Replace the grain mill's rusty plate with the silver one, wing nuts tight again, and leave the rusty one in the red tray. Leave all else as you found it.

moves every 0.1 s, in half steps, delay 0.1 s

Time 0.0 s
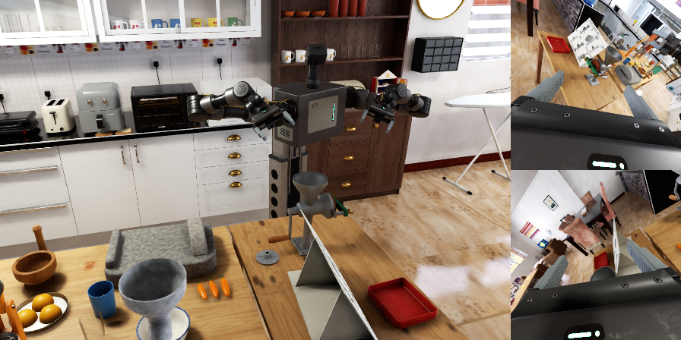C524 R523608581539521410413541472110e438607660 L634628657454531417413468537110e717629741

hold
R500494500 L500494500
R500480500e500482500 L500480500e500480500
R500462500e500464500 L500462500e500462500
R501450501e501450499 L499450501e500450500
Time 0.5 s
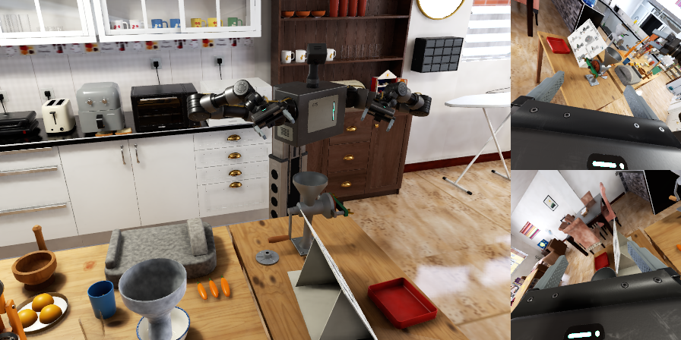C524 R523606581539521410413541472110e438606660 L634626657453531417413468537110e717628741

R500446503e503450497 L500446503e500448500
R501448501e501452499 L500448500e500450500
R500458500e499458501 L500460500e500460500
R500476500e497468503 L500478500e499476501
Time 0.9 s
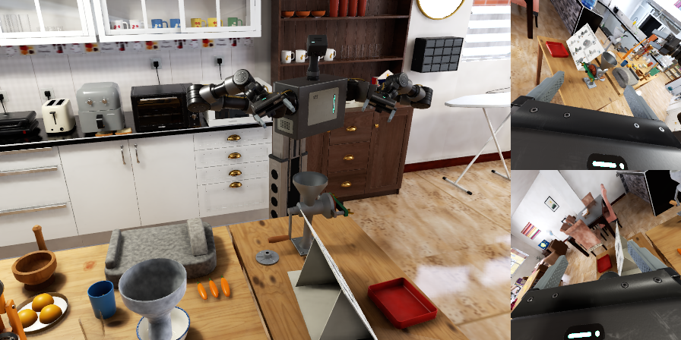C524 R523594581539521410413541472110e438594660 L634614657453531417413468537110e717615741

hold
R500500500
hold
hold
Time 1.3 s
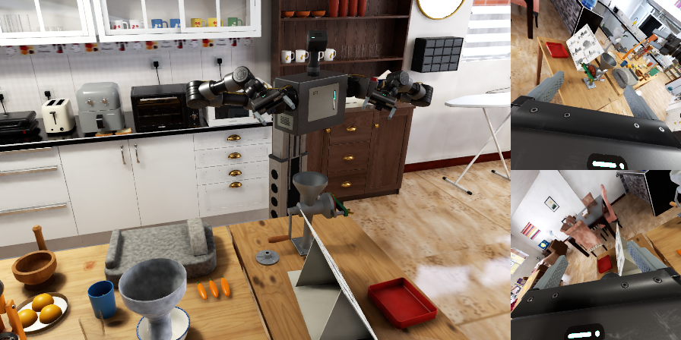C524 R523593581539521410413541472110e438592660 L634614657453531417413468537110e717614741

hold
hold
B500500496
B500500490
B500500481
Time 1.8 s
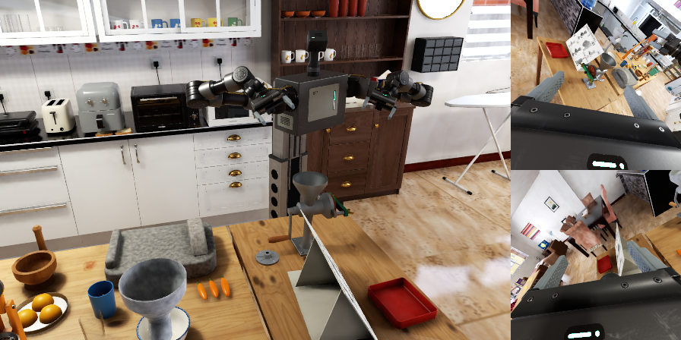C524 R521593582538521410413541473110e437592661 L633613657453531418413468538110e717614740

B500500474
R497500500 B500500467
R496500502 B500500461
L499500499 B500500454
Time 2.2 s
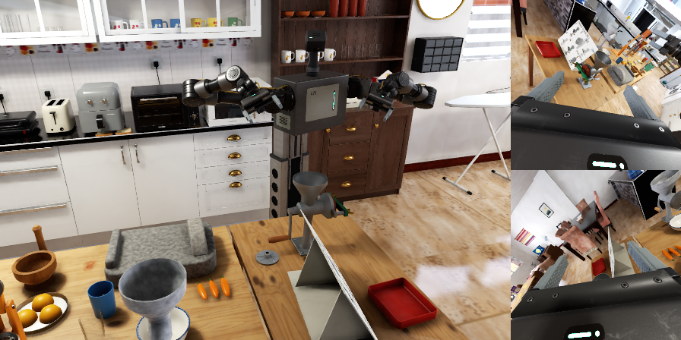C524 R508593585531521407411541480110e432592669 L626613652446531421416468545110e717614730

B500500448
L497500500 B500500442
R497500500 B500500437
B500500431
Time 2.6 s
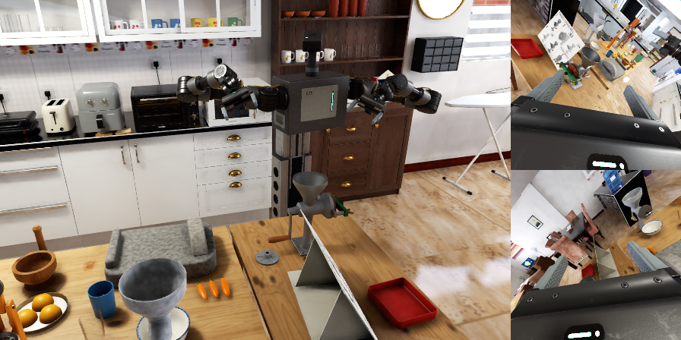C524 R484593596516521404409541494110e422592690 L610613644435531431424468557110e712614708

B500500428
L500498500 B500500424
B500500419
R499498501 B500500417
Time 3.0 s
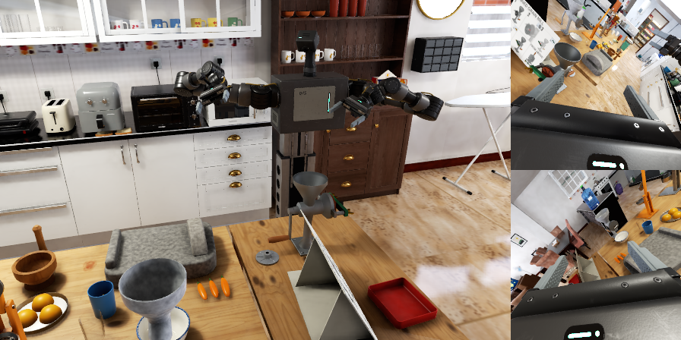C524 R450593621492521403410541516110e412592731 L584613636420531449440468574110e697614671

B500500416
B500500413
R500500503 B500500412
B500500410
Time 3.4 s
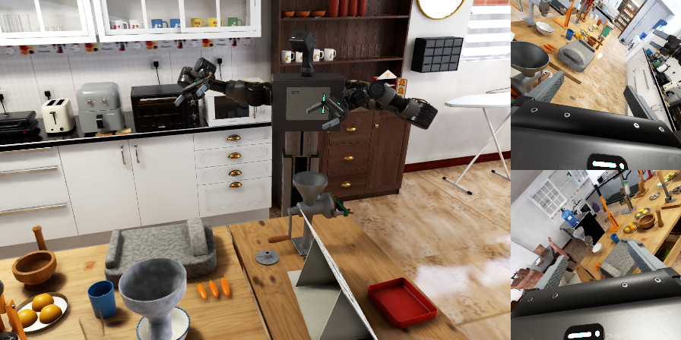C524 R425593649472521406416541535110e412592759 L559613635411531467457468585110e681614648

L499500501 B500500412
B500500412
B500500415
B500500415
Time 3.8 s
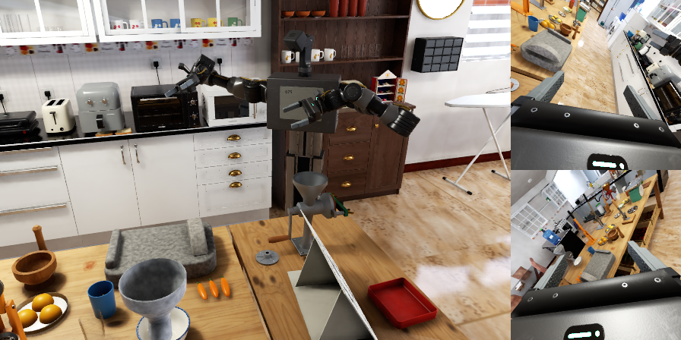C524 R403593693446521418429541557110e424592807 L528613641405531494483468593110e643614617

B500500418
B500500420
B500500426
R501500499 B500500430
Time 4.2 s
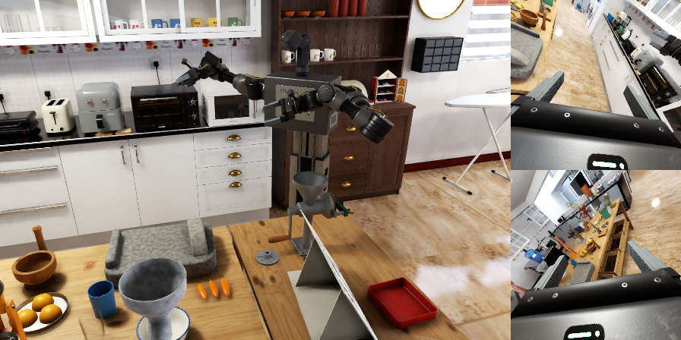C524 R395593732429521433444541572110e441592838 L504613653406531515505468595110e612614603

B500500435
L504500498 B500500440
R501498499 B500500446
B500500451
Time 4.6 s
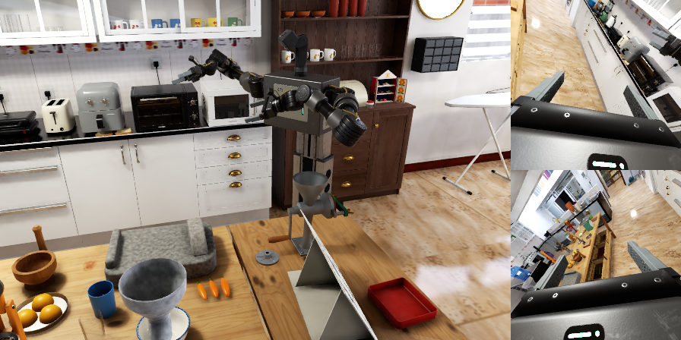C524 R395593762418521446458541581110e459592859 L489613665410531532522468592110e586614597

B500500458
R500500497 B500500464
B500500472
B500500479
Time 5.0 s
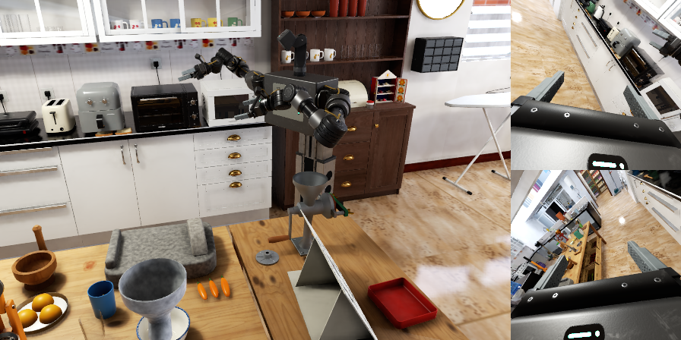C524 R398593780413521455467541585110e471592869 L481613674414531541531468590110e570614596

B500500487
R501498496 L503498497 B500500493
B505500498
R500500497 B515500501
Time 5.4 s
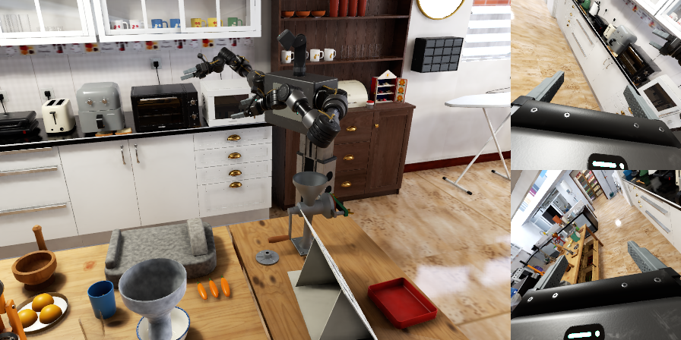C524 R399593784412521458469541586110e474592872 L479613676415531543534469589110e566614596

B529500501
B541500501
B552500501
B559500502
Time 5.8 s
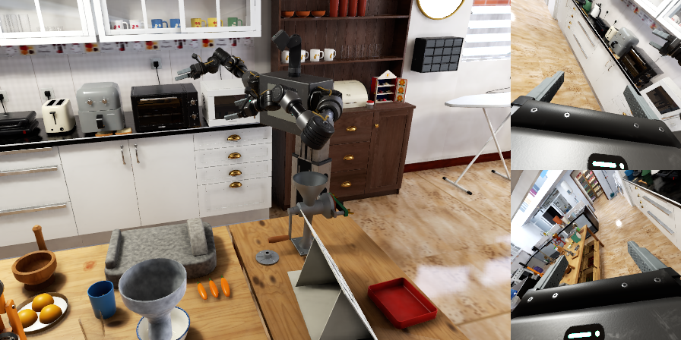C524 R386593773412521457469541586110e461592861 L467613665415531543533469589110e554614585

B565500502
B566500502
B565500501
B561500501
